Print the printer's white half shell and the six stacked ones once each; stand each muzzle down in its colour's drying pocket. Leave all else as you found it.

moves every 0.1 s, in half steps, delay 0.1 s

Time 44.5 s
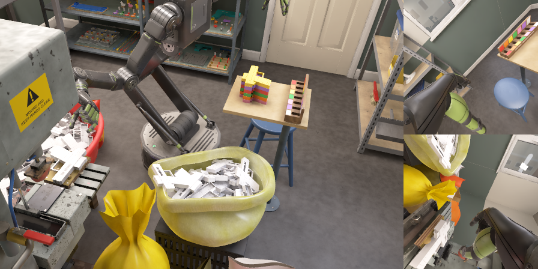C540 R403715502475540412596500472035t515512625i515581625m506544574r490540566l479539560e427724604 L607680715500600500412500548096t515512623i521394624m504394625r487393622l472396602e565660794

R497544487486502505500
R496560483482502506500
R497564481482502506500
R494560482484502504500
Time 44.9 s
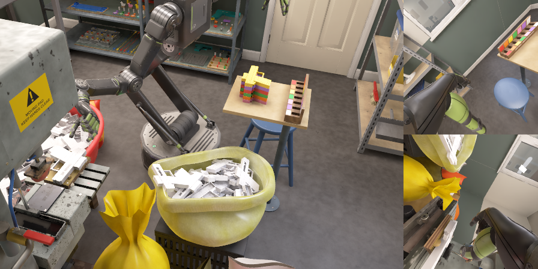C540 R402725498473530409596500471035t515512625i515581625m506544574r490540566l479539560e432727604 L607680715500600500412500548096t515512623i521394624m504394625r487393622l472396602e565660794

R496548484491500504500
R497534489
R500522492
R499512494
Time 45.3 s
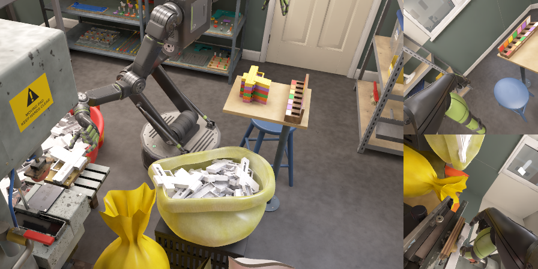C540 R401735495472524407596500471035t515512625i515581625m506544574r490540566l479539560e435729603 L607680715500600500412500548096t515512623i521394624m504394625r487393622l472396602e565660794

R500504498
hold
Rt500505500i500495500
hold
